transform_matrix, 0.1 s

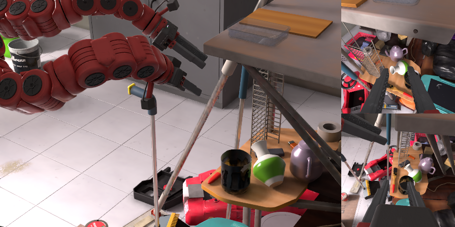R 660 -224 365, 57 49 -65, 65 -76 0, 35. L 727 -87 373, 74 -28 -61, -36 -93 0, 36. Camera 377 -1427 1015, 16 85 -50, 98 -21 -3
right matrix: 0.497 0.650 0.575 0.660 0.423 -0.760 0.493 -0.224 0.757 -0.002 -0.653 0.365; gripper: 0.035
left matrix: 0.568 -0.357 0.741 0.727 -0.219 -0.934 -0.282 -0.087 0.793 -0.002 -0.609 0.373; gripper: 0.036

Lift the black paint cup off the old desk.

right matrix: 0.497 0.649 0.576 0.660 0.422 -0.761 0.493 -0.224 0.758 -0.002 -0.652 0.340
left matrix: 0.568 -0.355 0.742 0.727 -0.218 -0.935 -0.280 -0.086 0.793 -0.003 -0.609 0.348
